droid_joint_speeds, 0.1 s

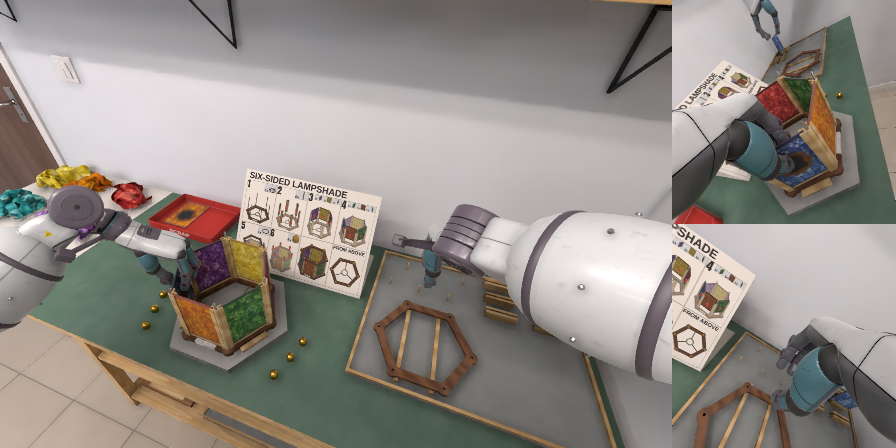R joints 94 80 -111 116 35 -48 74, 603 -462 228, 9 -2 -100, 97 -22 10, 35, tips 21 30 153, 34 86 155, 9 85 155. L joints 22 26 -17 111 -119 84 140, 547 112 155, 2 -8 -100, -31 95 -8, 2, tips 22 -45 154, 34 -68 155, 10 -67 156. Torso joints 568. Base. Camera 105 -287 723, 78 7 -62, 12 -99 5

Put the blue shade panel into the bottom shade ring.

[0.06, 0.09, -0.04, -0.44, 0.33, 0.41, -0.48, 0.71, 0.000, 0.000, 0.000, 0.000, 0.000, 0.000, 0.000, 0.000, 0.000, 0.00, 0.00, 0.00, 0.00, 0.00, 0.00, -0.01, 1.00, 0.010, -0.061, -0.026, -0.005, 0.000, -0.013, 0.000, 0.025, -0.008, -0.002, 0.000, 0.000, 0.00]
